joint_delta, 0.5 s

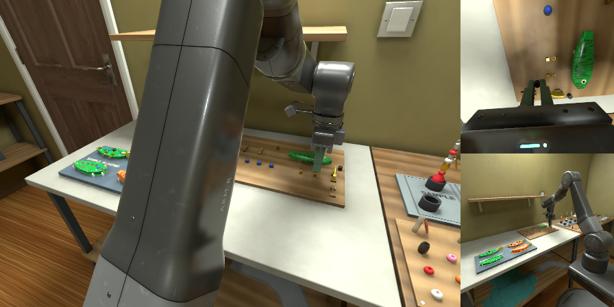R joints 8 41 71 0 68 -97, 609 -140 69, 0 0 -100, 100 -1 0, 11. Torso joints 338. Base. Camera 67 -121 421, 78 34 -53, 38 -93 -3

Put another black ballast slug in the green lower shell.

R351439595501471649497 B500500500
